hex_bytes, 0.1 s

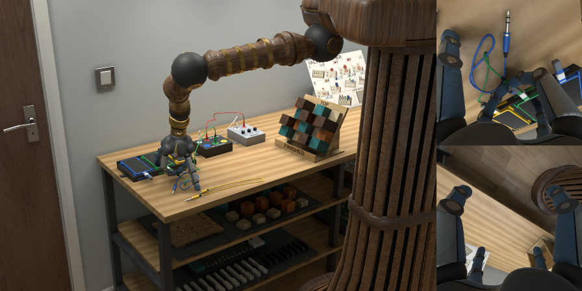R 886 654 2238, 0 100 0, -93 0 -38, 195, tips 0 -110 179, 109 0 179, 0 109 179, -109 0 179. L -175 912 1855, -10 99 11, -72 0 -69, 2, tips 0 11 164, 130 0 170, 4 -11 163, -120 -2 175. Base. Camera 938, 0 39 92, 100 1 0

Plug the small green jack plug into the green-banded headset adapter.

8008008008008008000008008008008008008008008008008008008008168057F1800800800FFF80081F8378008008007FC7D684C800800800800800800
